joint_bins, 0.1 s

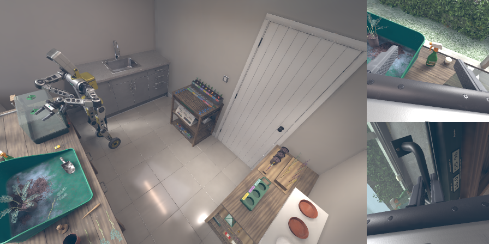R joints 98 -10 -124 127 47 -102 65, 327 -4 123, 76 -9 -64, -63 14 -77, 12. L joints 118 78 -104 124 36 -53 -111, 538 332 411, 97 6 -25, 6 -100 0, 110. Torso joints 485. Base. Camera 596 1802 1475, -59 -35 -73, -60 79 11

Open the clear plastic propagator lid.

129 129 130 129 129 128 127 19 128 128 128 128 128 128 128 255 128 128 128 128
